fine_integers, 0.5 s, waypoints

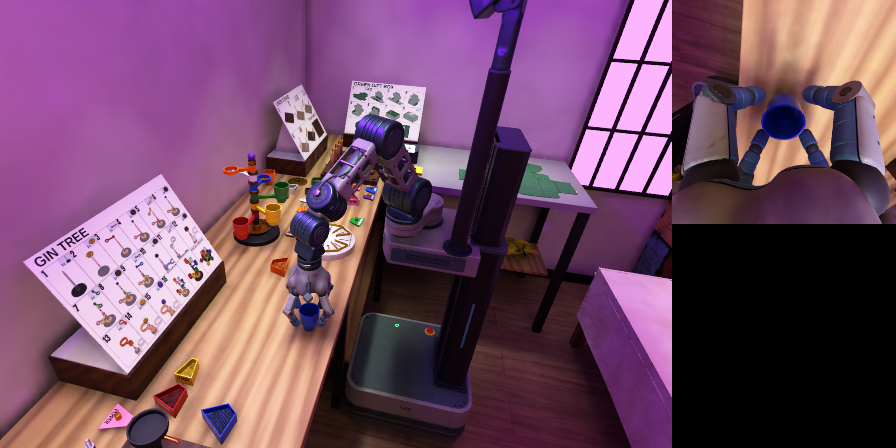R 322 496 56, 0 0 -100, 86 -50 0, 72, tips 0 -45 158, 46 0 158, 0 46 157, -45 0 157. Base. Camera 102 1253 802, 18 -84 -51, -97 -23 4
32191,49587,5596,27217,15619,-25,7174,0,-4517,15764,4597,0,15782,0,4557,15714,-4526,0,15698,0,0,0

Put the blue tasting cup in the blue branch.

32199,49569,5567,27219,15623,-16,5858,0,-3670,15715,3747,0,15729,0,3749,15750,-3732,0,15731,9,0,0
